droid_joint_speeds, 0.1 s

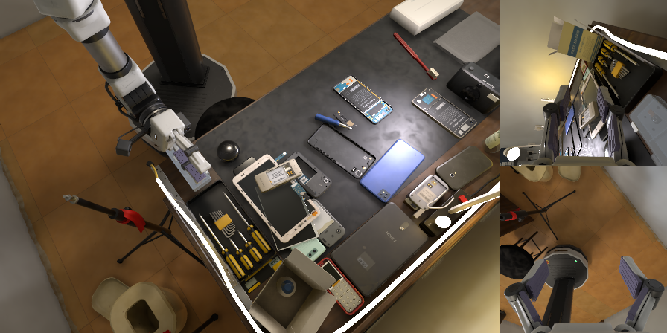R joints 122 0 68 0 -54 0, 679 -249 249, 0 0 -100, 0 -100 0, 96. L joints 96 -7 97 -125 -78 -73, 620 365 103, 65 73 -21, 8 -34 -94, 41. Torso joints 691. Camera 814 520 618, -38 -10 -92, -13 99 -5

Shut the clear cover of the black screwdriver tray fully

[0.00, 0.00, 0.00, 0.00, 0.00, 0.00, 0.00, -0.34, -0.26, -0.44, 0.08, -0.46, -1.06, 0.58, 0.000]
